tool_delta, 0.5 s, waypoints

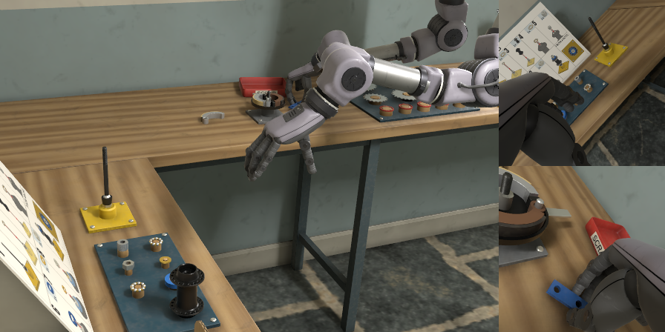R 184 729 2014, 0 100 0, -83 0 56, 16, tips 15 31 125, 22 62 126, 5 62 126, -12 43 56, -28 40 51. L 88 564 1188, 0 100 0, 99 0 13, 96, tips 15 12 123, 26 -105 124, 5 -106 125, -16 -106 122, -40 -102 103. Base. Camera 1524, 2 43 90, 100 -5 0

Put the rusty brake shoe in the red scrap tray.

R501499471500500499509t500496500i500506500m500505500r500499505l501497505
